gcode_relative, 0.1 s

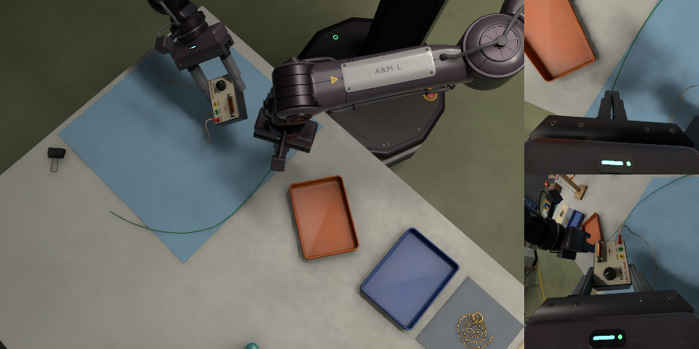R 540 -161 135, 23 72 -66, 50 -67 -55, 60. L 552 -14 60, 3 -1 -100, 31 -95 2, 3. Camera 882 152 1060, -25 -16 -95, -57 82 1

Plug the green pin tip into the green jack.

T1 G91 G1 X0.0 Y4.3 Z0.5 A0.0 B0.0 C0.0 S49.6
T2 G91 G1 X1.7 Y3.3 Z12.5 A-1.5 B-1.6 C-2.4 S0.4
